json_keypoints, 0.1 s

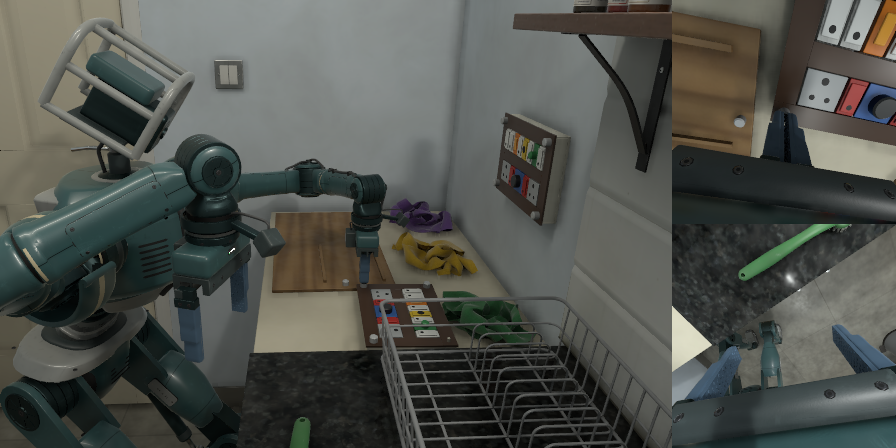R 382 -298 249, 0 0 -100, 0 -100 0, 110. L 444 263 62, -1 1 -100, 31 -95 -1, 3. Base. Camera 684 -830 617, -25 90 -36, 96 28 2
{"right": {"points": [381.9, -298.1, 368.9, 381.8, -233.1, 248.9, 381.9, -363.1, 248.8]}, "left": {"points": [444.6, 262.0, 182.1, 447.5, 251.8, 62.0, 440.3, 273.8, 62.2]}, "base": [0.0, 0.0, 0.000]}

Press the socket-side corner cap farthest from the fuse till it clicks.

{"right": {"points": [382.0, -298.0, 369.1, 381.9, -233.0, 249.1, 381.9, -363.0, 249.1]}, "left": {"points": [444.6, 262.0, 178.1, 448.0, 250.1, 58.0, 439.8, 275.4, 58.2]}}
